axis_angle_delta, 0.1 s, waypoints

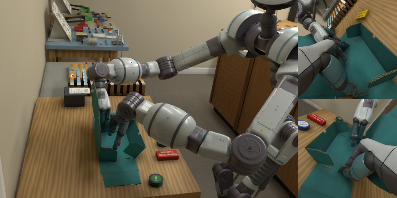R 782 -108 855, -7 0 -100, 4 100 0, 0, tips 21 47 152, 25 64 155, 9 56 78. L 769 56 872, 27 1 -96, -7 100 0, 59, tips 22 -1 153, 22 -108 155, 8 -54 93. Base. Camera 950 1169 1610, -25 -87 -43, -97 24 9

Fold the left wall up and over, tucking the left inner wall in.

right position: 0.0 -0.2 -1.2; rotation: -0.24 0.96 -0.14 0.4; thumb: 0.4 2.8 -1.2; index: 0.6 -2.8 -1.4; middle: 0.0 0.0 0.0
left position: -6.8 1.7 2.0; rotation: -0.25 0.24 0.94 10.2; gripper: 4.9; thumb: -0.1 -0.8 0.1; index: -0.1 0.2 0.0; middle: 0.0 0.0 0.0
base: 0.0 0.0 0.0
